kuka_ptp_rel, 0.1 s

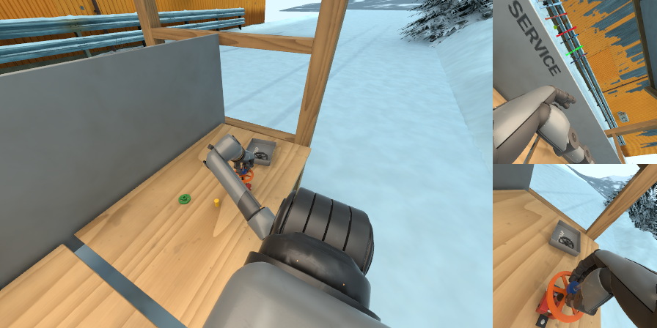R joints 4 19 27 97 -19 -95 66, 399 -613 139, 1 0 -100, -11 -99 -1, 19, tips 16 28 123, 25 63 124, 6 65 124, -14 42 57. L joints 10 61 35 121 98 -59 99, 533 321 628, 31 -95 10, -92 -27 30, 96, tips 17 13 122, 29 -106 123, 6 -107 125, -18 -107 121. Torso joints 782. Base. Head -62 41. Camera 90 -73 706, 36 -67 -65, -88 -47 0

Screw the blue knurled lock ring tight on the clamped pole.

R: PTP_REL {A1 4.81, A2 0.07, A3 1.77, A4 -5.96, A5 -3.52, A6 -4.73, A7 8.55}
R: GRIP(4.4)
L: PTP_REL {A1 -0.03, A2 -0.02, A3 0.06, A4 0.03, A5 0.02, A6 -0.03, A7 0.00}
